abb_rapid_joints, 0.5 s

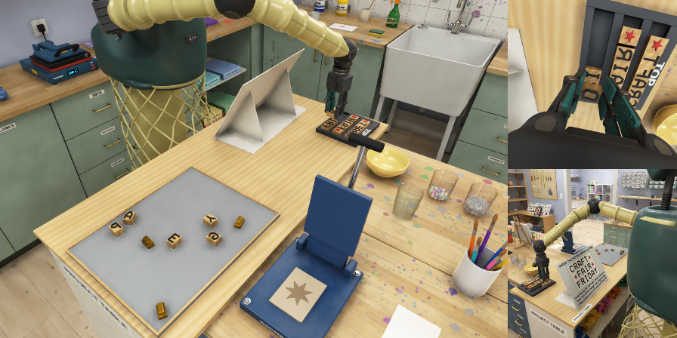R joints 105 -5 56 79 114 61 -11, 724 254 88, -1 -1 -100, 99 -11 -1, 33. Torso joints 756. Base. Camera 1296 -905 770, -51 60 -62, 76 65 0
MoveAbsJ [104.9,-5.5,56.5,79.1,114.5,61.0,-10.6], vmax, fine, tool0;
g_MoveTo 32.7;
Set_torso [755.9];
Set_base [0.0,0.0,0.0];

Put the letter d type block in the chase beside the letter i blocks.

MoveAbsJ [101.5,-11.1,57.1,72.0,114.1,61.9,-16.3], vmax, fine, tool0;
g_MoveTo 23.9;
Set_torso [754.9];
